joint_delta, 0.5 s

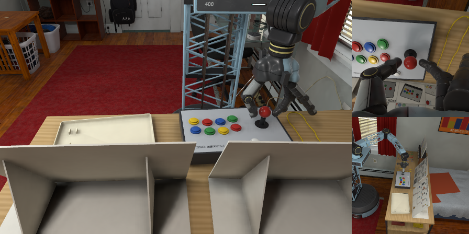R joints -58 82 -77 109 86 75 -145, 683 89 104, 0 0 -100, -11 99 0, 44, tips 0 -34 175, 30 125 157, 0 33 178, -30 124 157. Torso joints 585. Camera 1319 -152 537, -81 -3 -59, -4 100 0

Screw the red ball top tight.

R500500500499499500509481t500510500i500500500m500489500r500500500
